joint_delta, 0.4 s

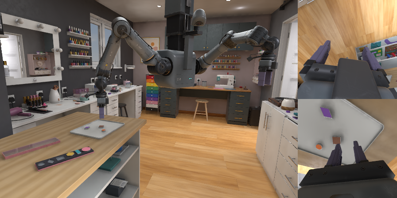R joints -1 132 -123 124 25 12 8, -121 -575 72, 0 0 -100, -90 44 0, 35. L joints 128 -6 -133 57 -74 56 145, 592 49 311, 0 0 -100, 0 -100 0, 94. Torso joints 558. Base. Camera 914 -1077 401, -74 65 -19, 66 75 2

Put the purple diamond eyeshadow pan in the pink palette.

R500500500499500501500500 L500501502501500499501500 B478469522
